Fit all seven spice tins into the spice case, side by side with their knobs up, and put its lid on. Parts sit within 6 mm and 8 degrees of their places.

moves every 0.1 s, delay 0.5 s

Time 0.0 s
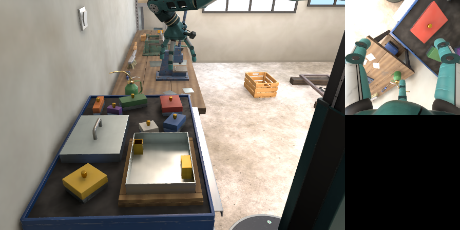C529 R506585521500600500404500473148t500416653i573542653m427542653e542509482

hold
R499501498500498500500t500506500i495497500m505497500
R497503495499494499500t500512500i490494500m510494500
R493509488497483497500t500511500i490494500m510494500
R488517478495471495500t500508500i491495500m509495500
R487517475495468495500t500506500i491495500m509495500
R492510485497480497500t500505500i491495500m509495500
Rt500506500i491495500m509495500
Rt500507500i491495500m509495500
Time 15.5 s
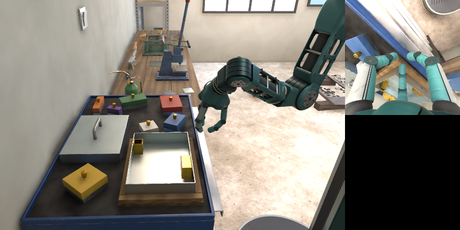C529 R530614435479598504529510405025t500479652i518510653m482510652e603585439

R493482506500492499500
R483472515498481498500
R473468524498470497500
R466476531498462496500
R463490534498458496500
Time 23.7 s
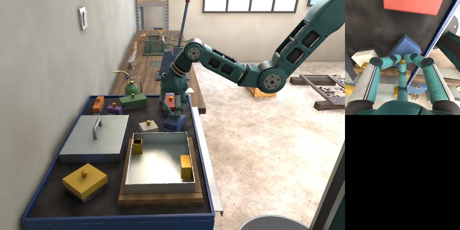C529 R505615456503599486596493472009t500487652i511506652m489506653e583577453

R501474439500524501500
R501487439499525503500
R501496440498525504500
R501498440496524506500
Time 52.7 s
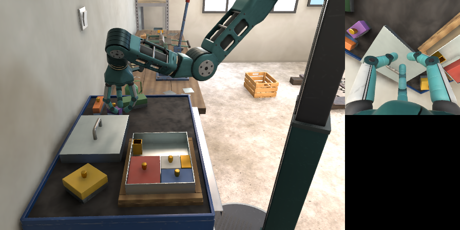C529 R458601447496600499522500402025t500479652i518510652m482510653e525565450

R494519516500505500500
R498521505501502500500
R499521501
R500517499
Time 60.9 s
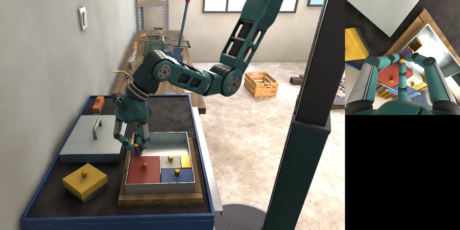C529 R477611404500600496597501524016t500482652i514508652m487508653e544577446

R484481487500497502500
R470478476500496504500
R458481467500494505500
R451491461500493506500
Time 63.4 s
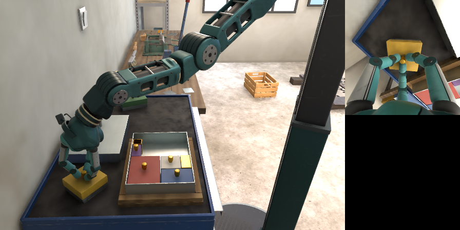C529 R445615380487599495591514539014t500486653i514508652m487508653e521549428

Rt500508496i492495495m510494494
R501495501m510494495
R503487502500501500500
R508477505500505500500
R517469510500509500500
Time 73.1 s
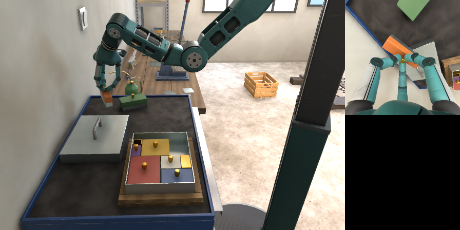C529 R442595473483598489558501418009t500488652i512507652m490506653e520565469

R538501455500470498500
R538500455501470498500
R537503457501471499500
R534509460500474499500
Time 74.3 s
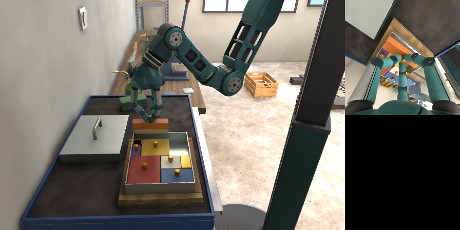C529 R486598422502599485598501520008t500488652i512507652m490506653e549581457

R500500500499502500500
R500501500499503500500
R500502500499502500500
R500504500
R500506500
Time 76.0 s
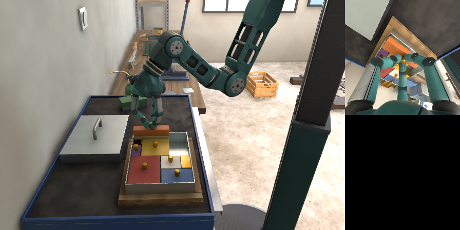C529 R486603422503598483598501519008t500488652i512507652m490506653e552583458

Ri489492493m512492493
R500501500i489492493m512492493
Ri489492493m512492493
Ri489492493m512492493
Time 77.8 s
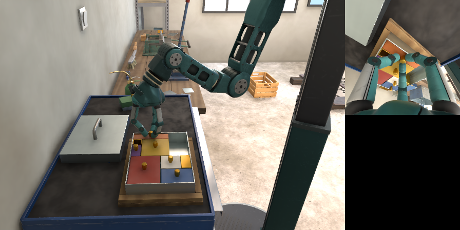C529 R486611422503598483598501519018t500482653i515509651m485509653e555584459

R493478521501512500500i500500501
R488477537502520500500i495497499
R484485551503527499500i494496499
R481495560504532499500
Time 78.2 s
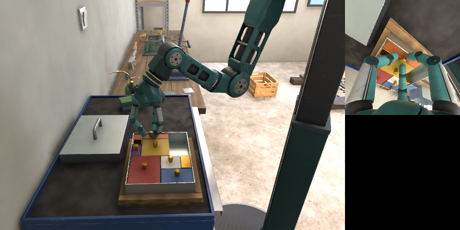C529 R486610422503599483598501518026t500479653i520512651m482510652e555584459

R480499563505535498500
R480500563505535498500
R479500564504535498500
R479500564504535497500
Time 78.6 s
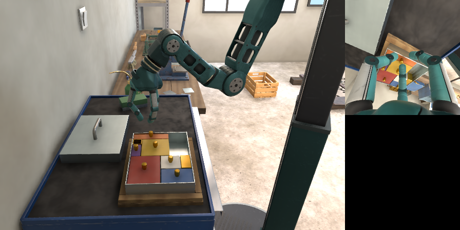C529 R482602434499599485600501496027t500479653i521512653m482510652e552583460

R479500564504535497500
R479501562504534497500
R481506556503530497500
R485511545502524497500
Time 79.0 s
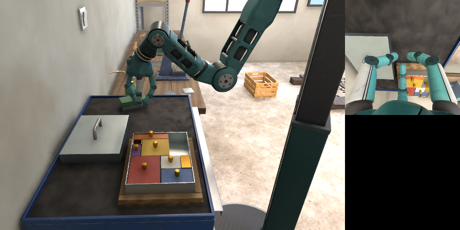C529 R473601461496600492585499447025t500479653i518511652m482510652e546581464

R491517527502515498500
R496521512502507500500
R499523503
R500521500
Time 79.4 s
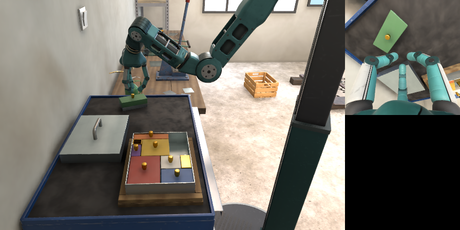C529 R464602489498600498548499412025t500479653i518510652m482510652e534575471

R501514499
R500507499
R499503500
hold
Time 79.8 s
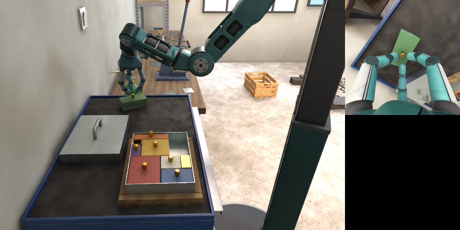C529 R461610499500600500530500405025t500479653i518510652m482510652e529571476

hold
hold
hold
Rt500503500i498499500m502499500
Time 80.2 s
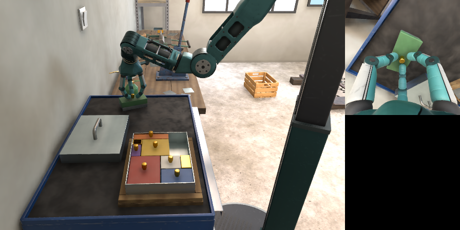C529 R461615499500600500530500405025t500479653i518510652m482510652e530573476

Rt500505500i496498500m504498500
Rt500505500i496498500
Rt500505500i496497500m504498500
Rt500505500i496497500m504498500
Rt500501500i496497500m504498500
Rt500499500i499500500m504497500
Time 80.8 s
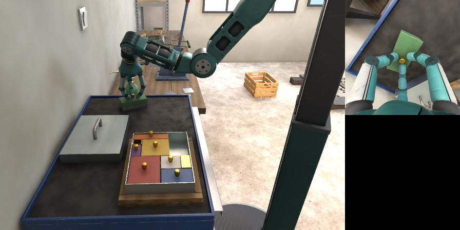C529 R461615499500600500530500405023t500481653i517510652m483510652e530573476

Rt500503499i497498499m502499499
Rt500507497i493496496m506496496
Rt500509496i490494494m509495494
R501499499
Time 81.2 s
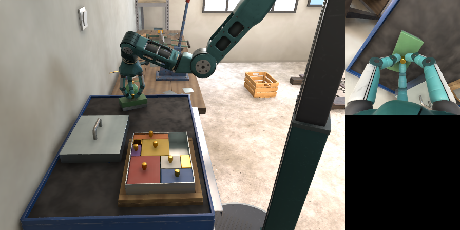C529 R461615499500600500530500405012t500487653i513507653m487507653e530573476

R503491496500498500500t500507497
R505482491500496500500
R512468478500491500500
R519457464500486500500
R524458455500483499500t500508496i489494494m510495495
R527467451500481499500t500509495i488494493m511494494
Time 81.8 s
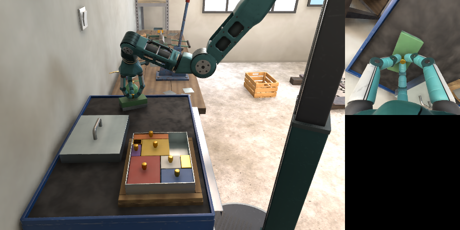C529 R461614499500600500530500405009t500488652i512507652m489506652e530573476

R528482450499480499500t500510495i487493493m512494493
R527494450499480499500i487493493
R527500451500480499500i487493493
R527500451500480499500i487494493
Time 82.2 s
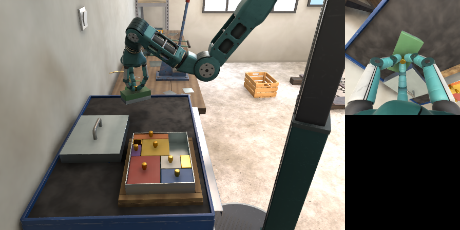C529 R467600488499600500545501411009t500488652i512507652m489506652e533574472

R527500450499480499500
R527500450499480499500
R527500450499480499500
R527500451499480500500
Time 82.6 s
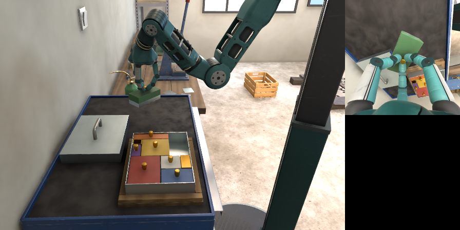C529 R479593466499600500569501428008t500488652i511507652m489506652e539578464

R526500451500481500500i487494493m512494494
R526501451500481499500i487494493m512494494
R525507454499482499500i487494493m512494494
R521512460499484500500i487494493m512494494
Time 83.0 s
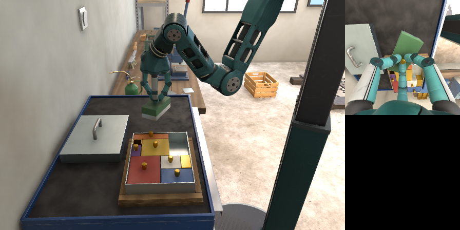C529 R491593444500600500588500452008t500488652i512507652m489506652e548581457

R514513473499489500500i487494493m512494494
R508510486499494500500i487494493m512494494
R503506495i486494492m512495493
Ri486494492m512495493
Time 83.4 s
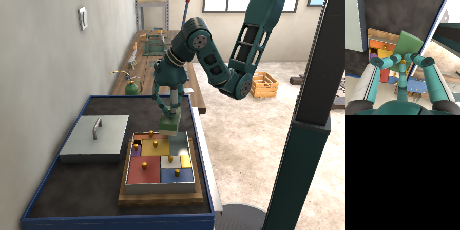C529 R502594423500600501598500479008t500488652i511507652m489506652e554582450

Ri486495493m512495493
Ri486495493m512495494
Ri486495493m512495494
R499500501499500501500i486495493m512495494
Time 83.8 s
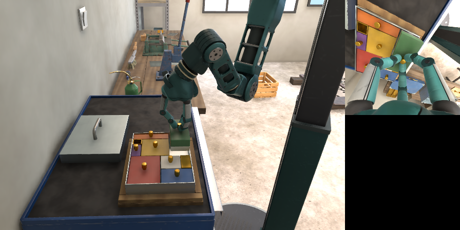C529 R508599412500600500600500493008t500488652i512507652m489506652e560583449

R498500502499500503500i486495493m512495494
R499501501i486495493m512495494
R500503500i486495493m512495494
R500505500i486495493m512495494
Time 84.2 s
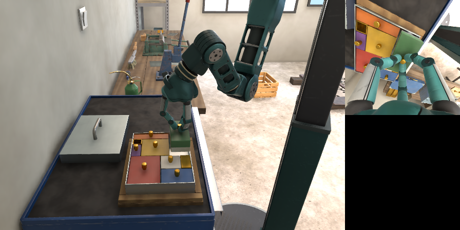C529 R508599412500600500600500493008t500488652i511507652m489506652e560583449

R500507500i486495493m512495494
R500507500i486495493m512495494
R500505500i486495493m512495494
R500502500i486495493m512495494
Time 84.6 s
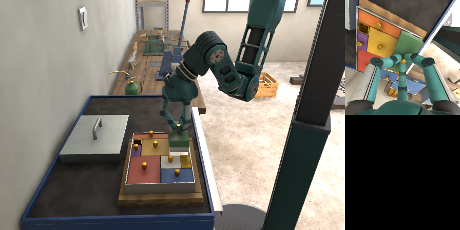C529 R507599413497600499600503493008t500488652i511507652m489506652e561584450

Ri486496493m512495494
R500500500i486496493m512495494
Ri486496493m512495494
Ri486496493m512495494
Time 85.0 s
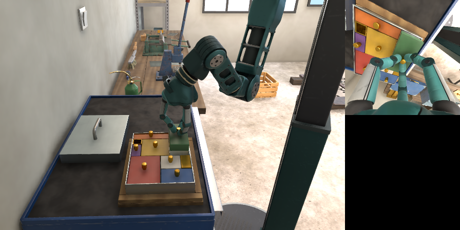C529 R507602413497600499600503493008t500488652i511507652m489506652e562584451

R500503501i486496492m512495493
R500508501i486496492m512495493
R500513500i486496493m512495494
R500515500i486496493m512495493
R501513500i486496493m512495493
R501510500i486496493m512495493
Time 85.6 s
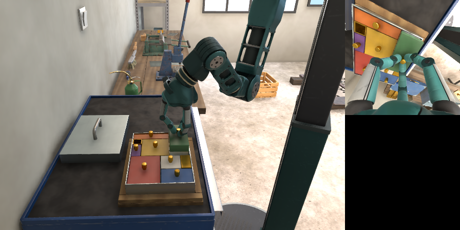C529 R507603413497600499600503493009t500488652i511507652m489506652e562584451

R500506500i486496493m512495494
R500503500i486496493m512495494
Ri486496493m512495494
Ri486496493m513495493
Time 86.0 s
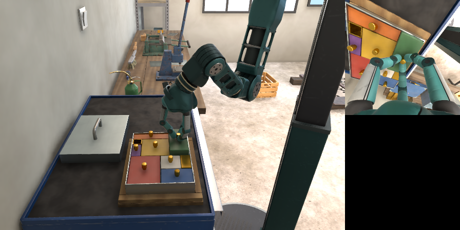C529 R507608413497600499600503493008t500488652i511507652m489506652e564585454

R500500500i486496493m513495493
Ri486496493m513495493
Rt500507496i489497495m510497495
Rt500502499i496499499m503499499
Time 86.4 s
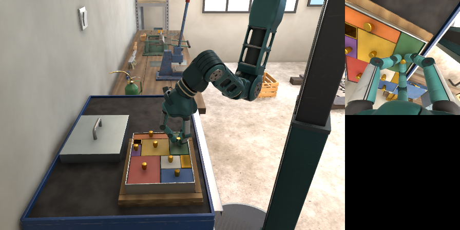C529 R507611413497600499600503493008t500488652i511507652m489506652e565586455

Rt500499500i501500500m499500500
Rt500499500i501501500m499501500
Rt500498500i502501500m499501500
Rt500498500m498501500
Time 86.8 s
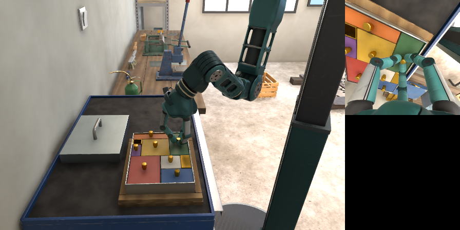C529 R507611413497600499600503493009t500488652i512507652m489506652e565586455

Rt500494500i505503500m495503500
Rt500489500i509505500m490506500
Rt500490500
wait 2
Rt500499500i501501500
R500499501
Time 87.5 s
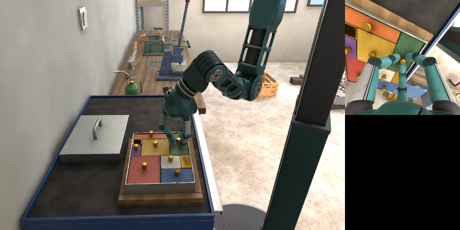C529 R507611413497600499600503493017t500484652i515509653m486508652e565586455

R498492501
R493484503
R479478507
R463476512500499500500
R449485517500498499500
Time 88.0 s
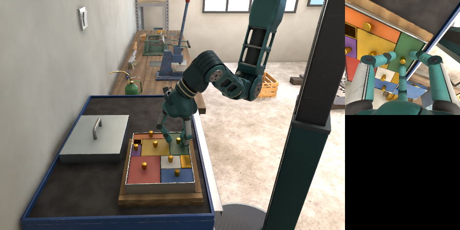C529 R507611413497600499600503493036t500474652i523513653m477513652e565586455

R441495520500497499500
R437499522501497500500
R437500522501497500500
R438500522500497500500
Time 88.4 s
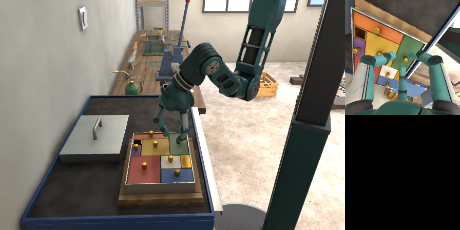C529 R503605414497600499600503493037t500473652i523513653m477513652e561584452

R439500522
R442500520500498501500
R449500517500498500500
R465500512500498501500
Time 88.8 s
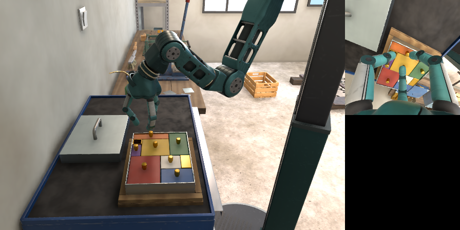C529 R479601422499600500600501497037t500473652i523513653m477513652e545579450

R482500506
R494500501
R499500499
R500500499500500500500
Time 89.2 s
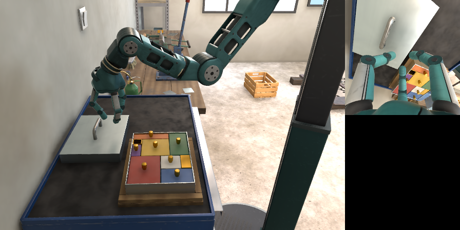C529 R452601432500600500600500501037t500473652i523513653m477513652e528568452

R500501500
hold
hold
hold
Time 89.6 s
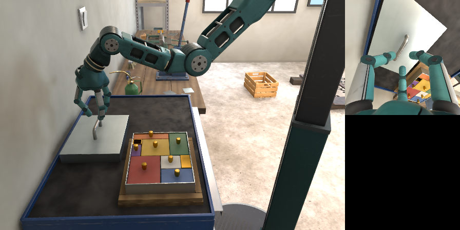C529 R442601435500600500600500502037t500473652i523513653m477513652e521563453

R501507500
R501515500
R500520501
R500521501
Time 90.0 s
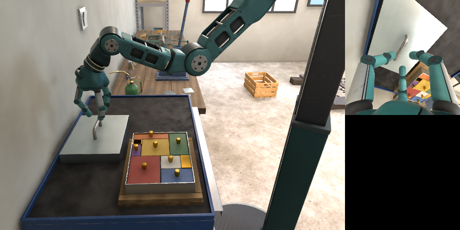C529 R442601435500600500600500502037t500473652i523513653m477513652e520562453

R500516500
R500510500
hold
R500501500
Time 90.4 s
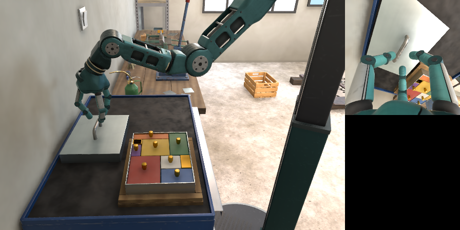C529 R442605435500600500600500502037t500473652i523513653m477513652e521563454

hold
hold
Rt500503500i497498500m502499500
Rt500505500i495497500m504498500
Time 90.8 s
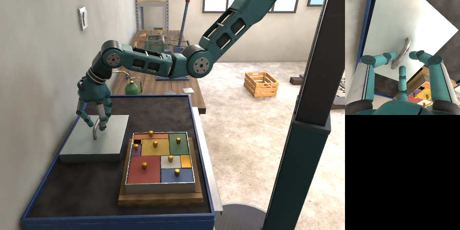C529 R442612435500600500600500502037t500473652i523513653m477513652e522564454

Rt500505500
Rt500505500i495497500m504498500
Rt500503500i495497500m504498500
Rt500499500i495497500m504498500
Rt500499500i495497500m504498500
Ri495497500m504498500
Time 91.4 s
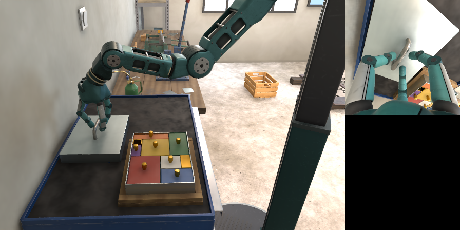C529 R442612435500600500600500502032t500476652i521512653m478513652e522564454

Ri495497500m504497500
Ri495497500m504497500
Ri495497500m505497500
Ri494497499m505497500
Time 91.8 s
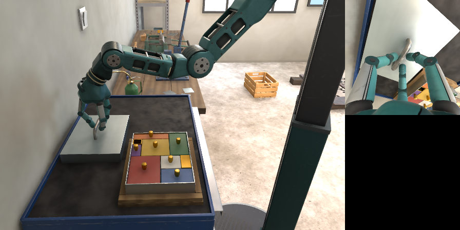C529 R442612435500600500600500502022t500479653i515509653m483510652e522564454

Rm505497500
Rm505497500
Rt500504499i495497497m504498498
Rt500510496i487493492m511494493
